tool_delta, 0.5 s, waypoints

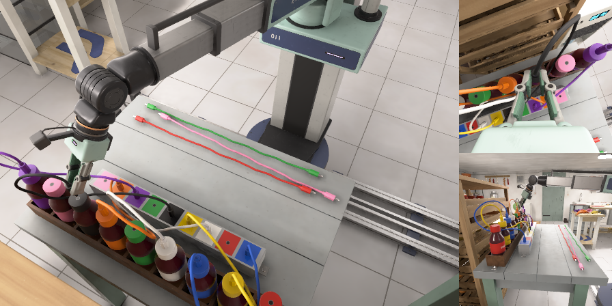R -333 634 396, -41 82 -40, -69 0 72, 15. Base. Camera 1666, -1 80 60, 100 1 0

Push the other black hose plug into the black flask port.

R485500523498500498485 B500500500
